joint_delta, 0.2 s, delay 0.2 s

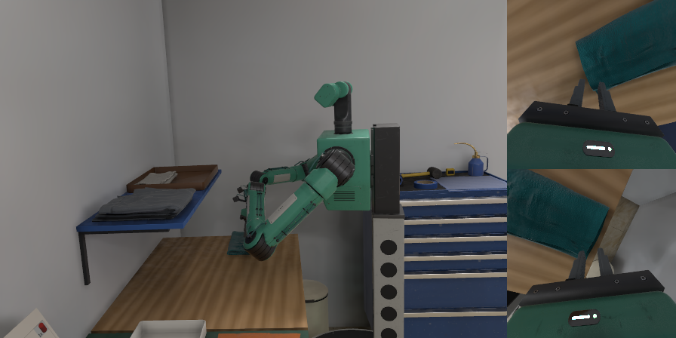R joints 49 52 -63 119 56 -87 17, 522 -239 96, 21 3 -98, 66 -74 12, 24. L joints 45 14 -64 111 37 -112 50, 483 1 95, 21 3 -98, -39 -91 -12, 26. Torso joints 641. Base. Camera -27 1944 753, 23 -96 -18, -97 -23 -5

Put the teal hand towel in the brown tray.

R507463526431557454609500 L529513509454589530644500 B500500500
